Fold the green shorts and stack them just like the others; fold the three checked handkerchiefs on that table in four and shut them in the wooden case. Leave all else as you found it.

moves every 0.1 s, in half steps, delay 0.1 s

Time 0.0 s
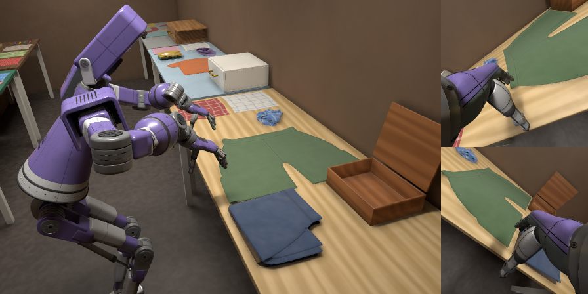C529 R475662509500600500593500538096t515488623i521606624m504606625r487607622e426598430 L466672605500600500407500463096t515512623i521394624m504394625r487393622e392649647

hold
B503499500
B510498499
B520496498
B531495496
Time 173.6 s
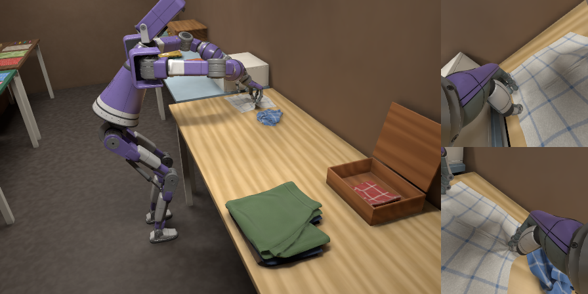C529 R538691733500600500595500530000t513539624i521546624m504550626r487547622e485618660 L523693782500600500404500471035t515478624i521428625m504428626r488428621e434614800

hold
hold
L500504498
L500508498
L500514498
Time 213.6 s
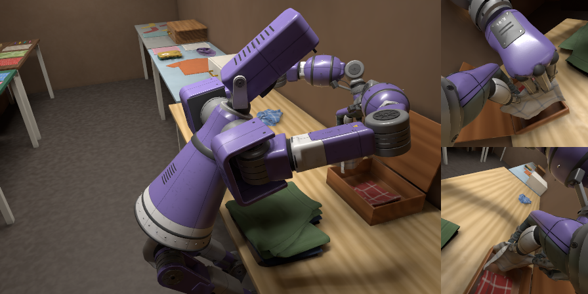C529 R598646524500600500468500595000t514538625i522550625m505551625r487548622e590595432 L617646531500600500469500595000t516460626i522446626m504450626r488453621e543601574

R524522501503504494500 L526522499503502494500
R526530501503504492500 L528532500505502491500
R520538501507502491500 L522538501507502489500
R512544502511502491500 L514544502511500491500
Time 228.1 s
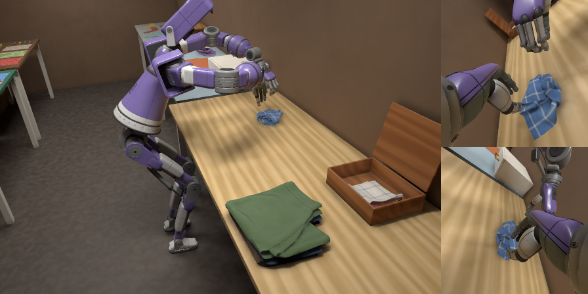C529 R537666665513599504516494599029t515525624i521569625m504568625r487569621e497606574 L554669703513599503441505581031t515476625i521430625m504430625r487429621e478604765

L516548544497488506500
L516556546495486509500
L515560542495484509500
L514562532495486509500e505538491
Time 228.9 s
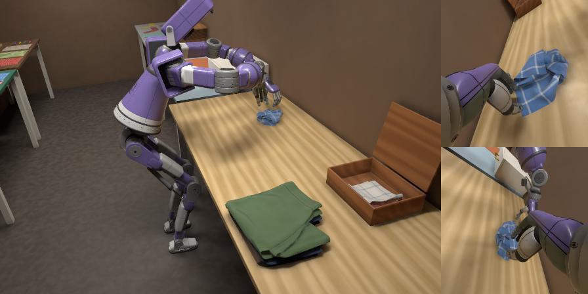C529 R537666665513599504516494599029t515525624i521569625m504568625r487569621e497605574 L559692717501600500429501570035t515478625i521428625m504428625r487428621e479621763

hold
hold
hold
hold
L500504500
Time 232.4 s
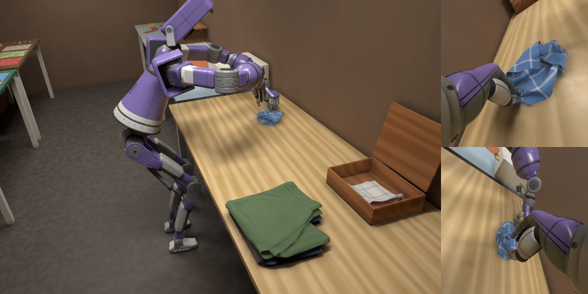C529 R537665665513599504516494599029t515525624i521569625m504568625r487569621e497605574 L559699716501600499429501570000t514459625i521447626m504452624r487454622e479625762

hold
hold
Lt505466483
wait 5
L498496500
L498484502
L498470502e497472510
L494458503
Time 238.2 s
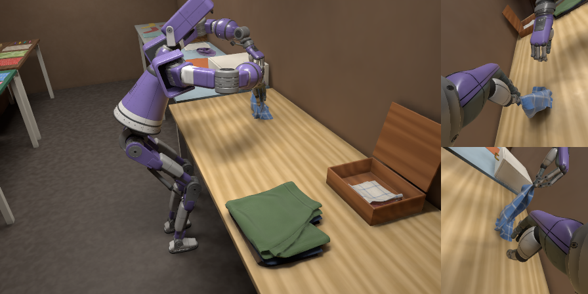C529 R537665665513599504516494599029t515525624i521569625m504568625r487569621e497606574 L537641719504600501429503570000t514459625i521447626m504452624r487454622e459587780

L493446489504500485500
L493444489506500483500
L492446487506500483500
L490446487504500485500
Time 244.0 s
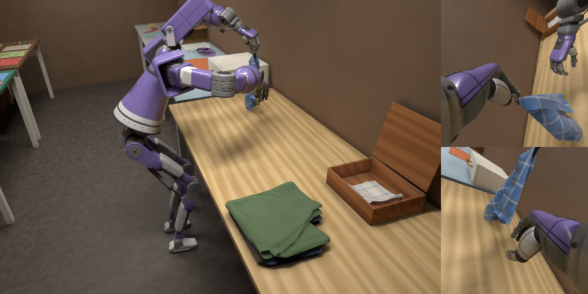C529 R537663666502598521542480588032t515523624i521571625m504570625r487571621e493608570 L535611713528595515418516554000t512454623i521448626m504450626r487454622e454577778

R505498505515522510500 L500496500500482500500e511502493
R503498506515520510500 L500496500500482500500
R503498506515520510500 L500496500500484500500e513500490
R503502506516520512500 L500500500502482502500
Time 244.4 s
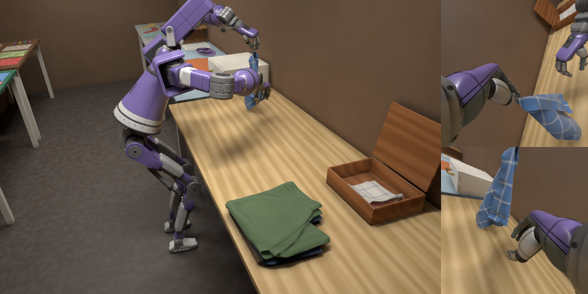C529 R538663668499595533558474578032t515523624i521571625m504570625r487571621e491609568 L535610714526595518411516543000t512453623i521448626m503451625r487454622e457577776

R503502506514520512500 L500500498502482502500e515498488
R502502504515522510500 L502500498500480500500
R501500504515522510500 L502500500500480500500
R501500506515520510500 L500500500500482500500
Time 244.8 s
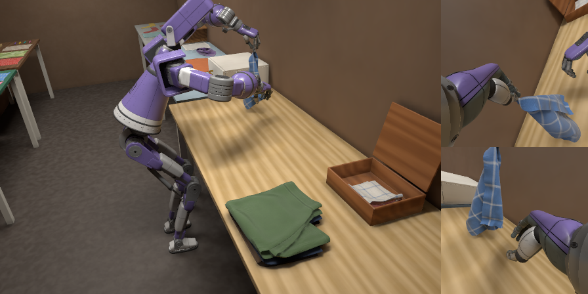C529 R538663669497590544571471564032t515523624i521571625m504570625r487571621e490611567 L535611713522595522406515529000t512453623i521448626m503451625r487454622e460575773

R501502506515520510500 L500500500500480500500
R501502506516520512500 L500500498500480500500e514496484
R501502506516520512500 L502498498500480500500e518504486
R501504506516522512500 L502500500500480500500
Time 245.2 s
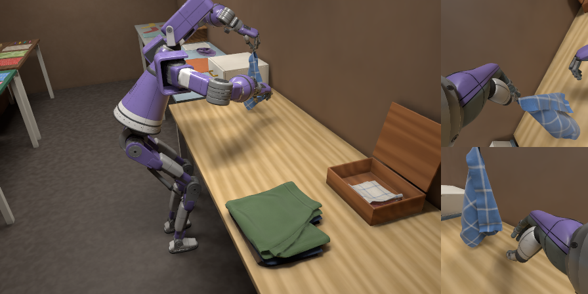C529 R539663671497584554582471549032t515523624i521571625m504570625r487571621e489615567 L535610713519595525402515515000t512453623i521448626m503451625r487454622e462575770

R501504508516522512500 L500500500500480500500
R499504510515522510500 L500500500502480500500
R499502510515520510500 L502500500502480500500
R499502510516520512500 L502500498500480500500
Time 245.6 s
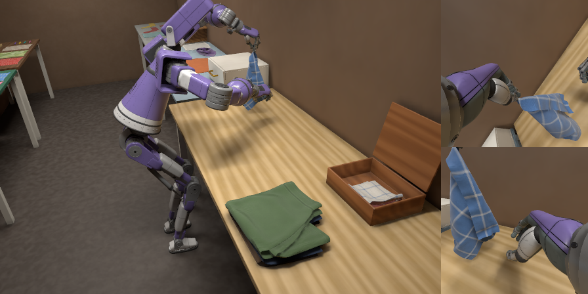C529 R539664673500577564591474532032t515523624i521571625m504570625r487571621e488619567 L535611713515595528401515500000t512453623i521449626m503451625r487454622e465573766

R499504510516522512500 L500500498500480500500
R500504512515522510500 L500500500500482500500
R500504512515520510500 L502498500500480500500
R500504512516520512500 L502498500500480500500
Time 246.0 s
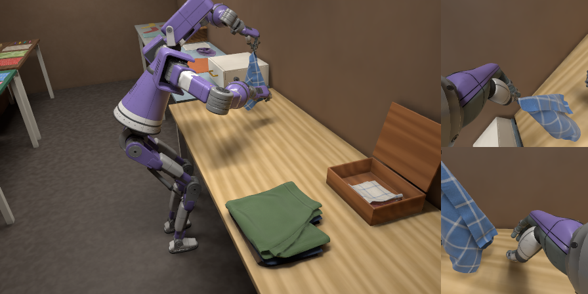C529 R539664676505569572597479514032t515523624i521571625m504570625r487571621e489624568 L535610713510595529402515485000t512453623i521449626m503451625r487454622e467571761

R500504512516522512500 L500500500500480500500
R500504514515522510500 L500500500500480500500
R498504514515520510500e512518515 L502500500502482500500
R498506514516520512500 L502500498502480500500
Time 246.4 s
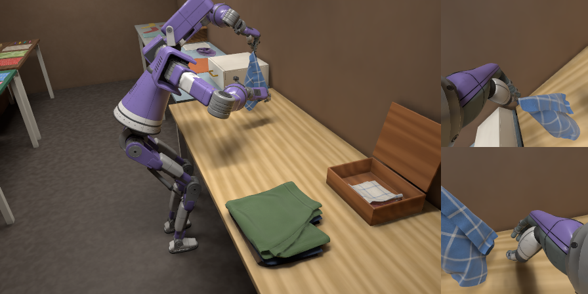C529 R539665679511561579599487496032t515523624i521571625m504570625r487571621e491629571 L535610713506595531406516471000t512453623i521449626m503450625r487454622e470570757

R500504514515520510500 L500500500500480500500
R498506516515520510500 L500500500500480500500
R498506516515520510500 L500500500500482500500e507490477
R498504512511516509500 L502500500500486500500
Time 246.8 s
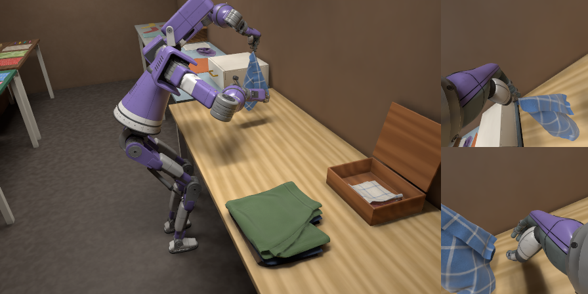C529 R539666683519552583598496480032t515523624i521571625m504570625r487571621e493635575 L535610713501595531411515457000t512453623i521449626m503450625r487454622e472569752

R499502508509512507500 L500500500500488500500e500488484
hold
R500500502
hold
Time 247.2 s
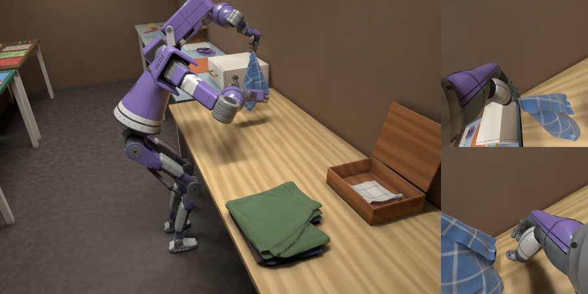C529 R539666684522550584597500475032t515523624i521571625m504570625r487571621e494637577 L535610713500595531414516452000t512453623i521449626m503450625r487454622e472567750

hold
hold
hold
hold
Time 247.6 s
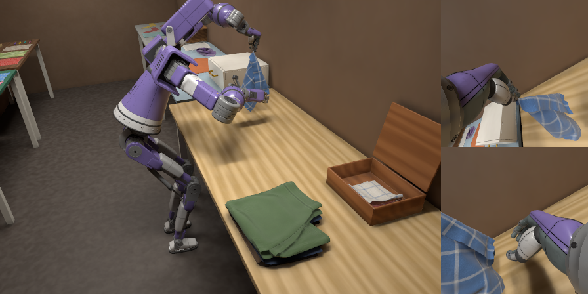C529 R539666684522550584597500475032t515523624i521571625m504570625r487571621e494637577 L535610713500595531414516452000t512453623i521449626m503450625r487454622e472567750

hold
R501502508t500501500i500499500m500499500r500499500
R500502516i500499500m500501500r500495500
R499502526t501508499i500495499m500498500
R498504533t500501500i500498500r500499500
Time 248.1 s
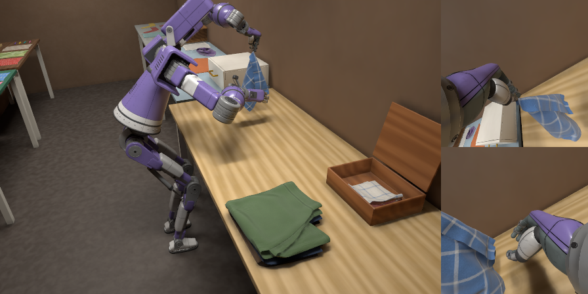C529 R539666687522550584597500475031t515524624i521570625m504570625r487568621e496639580 L535610713500595531414515452000t512453623i521449626m503450625r487454622e472568750

R499504536t500503500i500498500m500499500r500499500
R497504537t501514497i500492499m500496499
R494504535t500501500i500499500m500499500e519514536
R494504535t501510497i500494498m500496499e519512536
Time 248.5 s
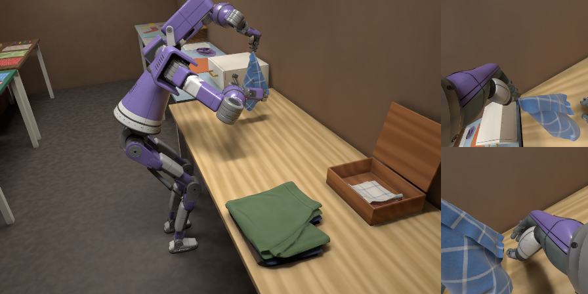C529 R538667694522550584597500475017t515534623i521563625m504567625r487567621e500643587 L535610713500595531414515452000t512453623i521449626m503450625r487454622e472568750

R492502535t499493502i500503501m500499501e517514536
R492504533
R502502530
R511502525
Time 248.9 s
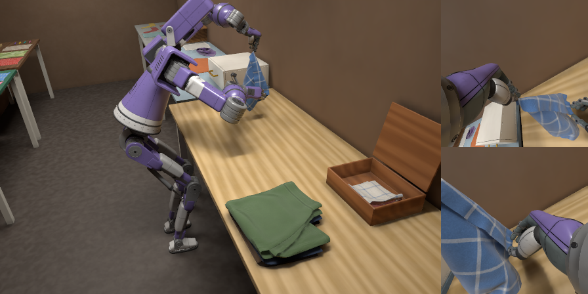C529 R537668702522550584597500475021t515529624i521565625m504566625r487566621e503646594 L535610713500595531414515452000t512453623i521449626m503450625r487454622e472568750

R514502518
R515500510
R509498505
hold
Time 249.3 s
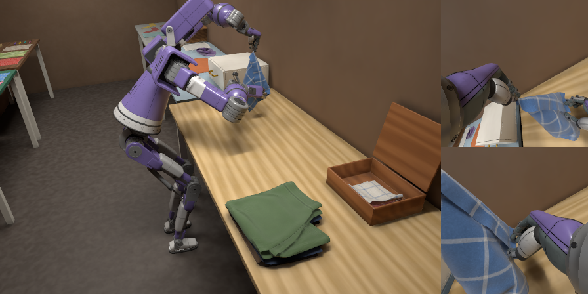C529 R540668705522550584597500475023t515528624i521566625m504566625r487566621e504646597 L535610713500595531414516452000t512453623i521449626m503450625r487454622e472568750

hold
hold
hold
hold
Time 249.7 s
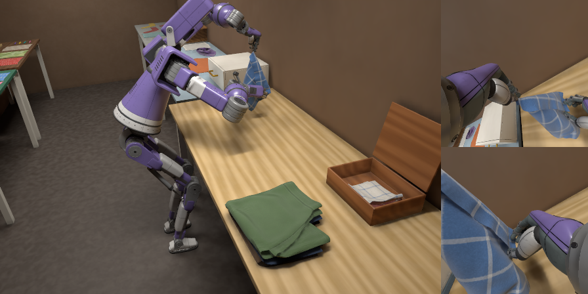C529 R540668705522550584597500475023t515528624i521566625m504566625r487566621e504646597 L535610713500595531414515452000t512453623i521449626m503450625r487454622e472568750

hold
hold
hold
hold
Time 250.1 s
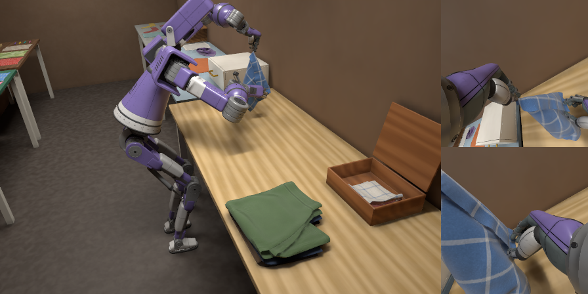C529 R540668705522550584597500475023t515528624i521566625m504566625r487566621e504646597 L535610713500595531414515452000t512453623i521449626m503450625r487454622e472568750

hold
hold
hold
hold
hold
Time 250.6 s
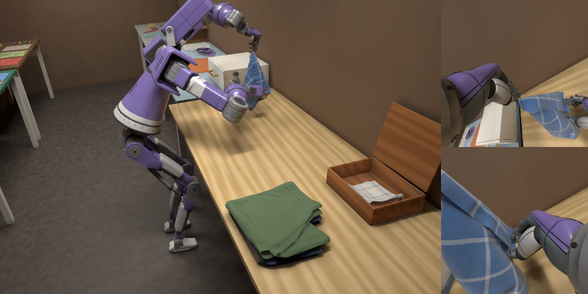C529 R540668705522550584597500475023t515528624i521566625m504566625r487566621e504646597 L535610713500595531414515452000t512453623i521449626m503450625r487454622e472568750

hold
hold
R500500502500508500500t500498500i500502500m500502500r500501500
R501500504500514500500t500494500i500506500m500506500r500506500
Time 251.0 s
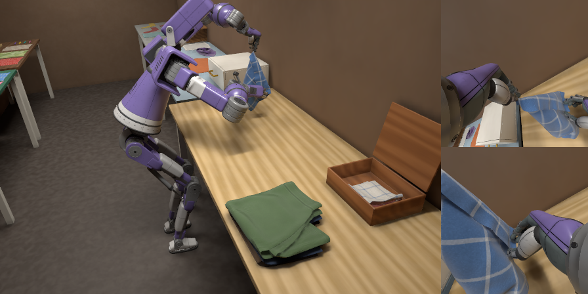C529 R540668705524550583596500473023t514528624i521566625m504566626r487566621e504647598 L535610713500595531414516452000t512453623i521449626m503450625r487454622e472568750

R505500507500510500500
R511500507
R515500504500502500500e507492505
R514498502
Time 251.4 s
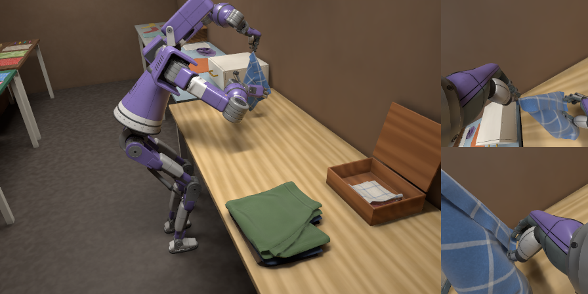C529 R543668707528550582595500468034t514522624i521571625m504572626r487572621e505648601 L535610713500595531414516452000t512453623i521449626m503450625r487454622e472568750

R512498502
R508502501
hold
hold
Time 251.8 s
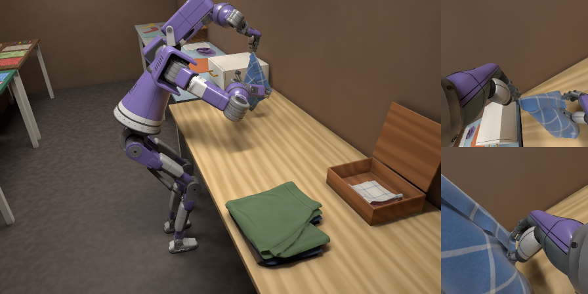C529 R545668707528550582595500468034t514522624i521572625m504572626r487572621e506647601 L535610713500595531414515452000t512453623i521449626m503450625r487454622e472568750

R500500500
hold
hold
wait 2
R498500500500504500500
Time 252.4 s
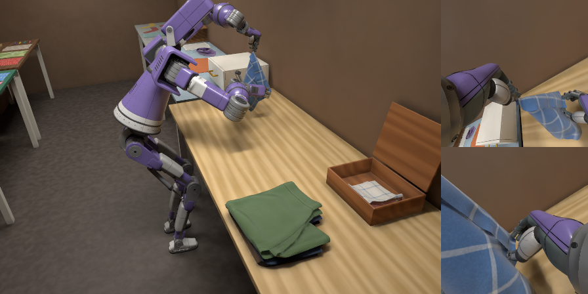C529 R545668707528550582595500468034t514522624i521572625m504572626r487572621e506647601 L535610713500595531414515452000t512453623i521449626m503450625r487454622e472568750

R498500500500508500500
R498500502502514500500
R496500502502518500500
R496500502502518500500
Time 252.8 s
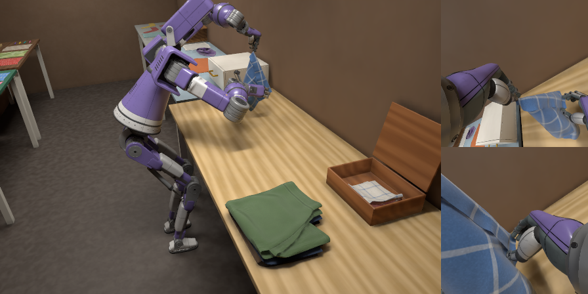C529 R544668707536549579591500459034t514522624i521572625m504572626r487572621e506650605 L535610713500595531414515452000t512453623i521449626m503450625r487454622e472568750

R494500503502518500500
R496500502502520498500
R496500502502520498500
R496502502502520500500
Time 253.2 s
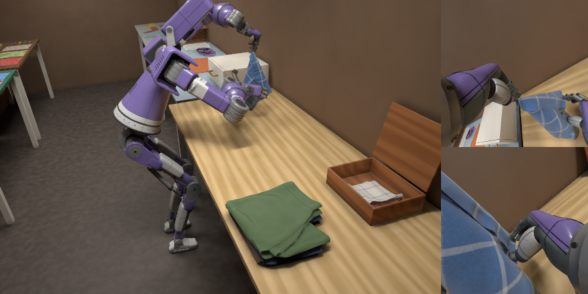C529 R544668707548547574584500446034t514522624i521572625m504572626r487572621e505654612 L535610713500595531414516452000t512453623i521449626m503450625r487454622e472568750

R496502502500518500500e488530534
R496500502500514500500
R498500502502512500500e485524522
R500500500
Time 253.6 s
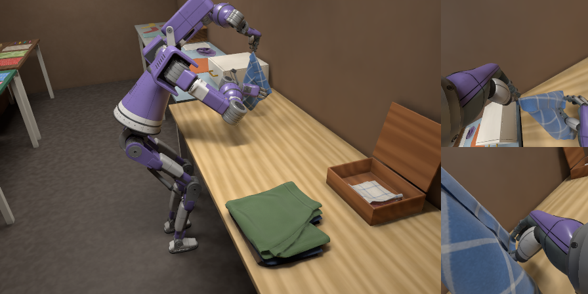C529 R544668707556547568577500437034t514522624i521572625m504572626r487572621e503660618 L535610713500595531414516452000t512453623i521449626m503450625r487454622e472568750

hold
R500500500
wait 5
Rt501494500i500505500m500505500r501505500
R500500498t501491500i500509500m500509500r501509500e492510499
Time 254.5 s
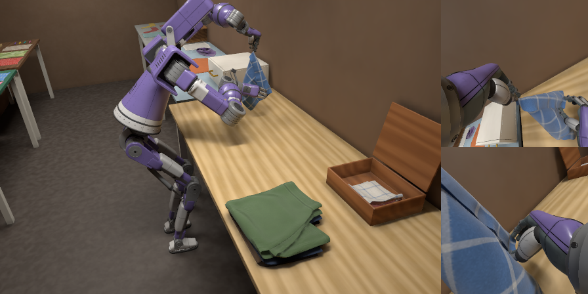C529 R543668708556547568577501436035t514522624i521572626m504572626r487572621e502661619 L535610713500595531414515452000t512453623i521449626m503450625r487454622e472568750

R499498496e486516498
R499498496r500504500e488514498
R501500496
R501500496
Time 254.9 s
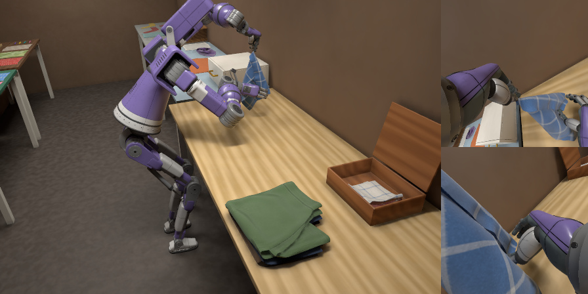C529 R543668707556547568577501436052t515514624i521580625m504580626r488581621e500663618 L535610713500595531414516452000t512453623i521449626m503450625r487454622e472568750

R501500496
R499500496
hold
hold
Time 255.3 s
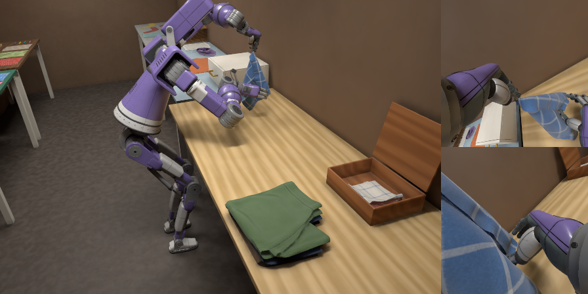C529 R544668706556547568577501436052t515514624i521580625m504581626r488581621e500663617 L535610713500595531414515452000t512453623i521449626m503450625r487454622e472568750

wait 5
R496500499
R489498495
R483498492
R479500493
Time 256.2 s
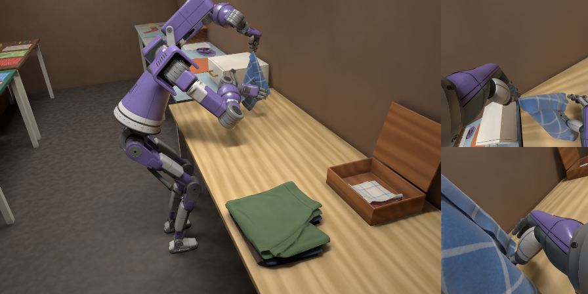C529 R542667705556547568577501436052t515514624i521580625m504581626r488581621e499664617 L535610713500595531414515452000t512453623i521449626m503450625r487454622e472568750

R477500493
R479498491e488514498
R483498492e484516498
R485500496e484516500
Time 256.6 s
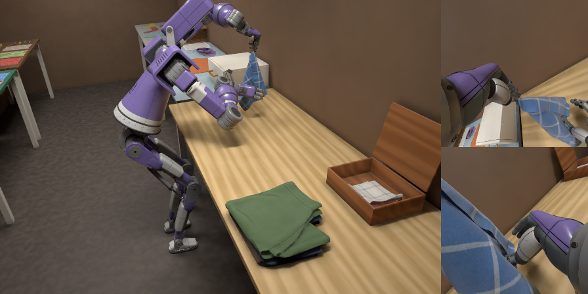C529 R537667703556547568577501436052t515514624i521580625m504581626r488581621e496666616 L535611713500595531414515452000t512453623i521449626m503450625r487454622e472568750

hold
hold
hold
hold
